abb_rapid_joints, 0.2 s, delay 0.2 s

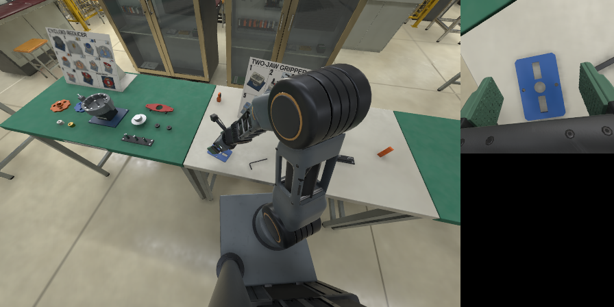R joints -20 15 137 -78 -20 -131, 415 197 79, 36 49 -79, 81 -59 1, 94. Torso joints 449. Base. Camera 7 164 661, 51 -3 -86, -5 -100 0
MoveAbsJ [-20.2,14.5,137.1,-77.9,-19.9,-131.1], vmax, fine, tool0;
g_MoveTo 94.0;
Set_torso [449.2];
Set_base [0.0,0.0,0.0];

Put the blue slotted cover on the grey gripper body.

MoveAbsJ [-20.7,15.4,136.8,-77.8,-20.2,-131.5], vmax, fine, tool0;
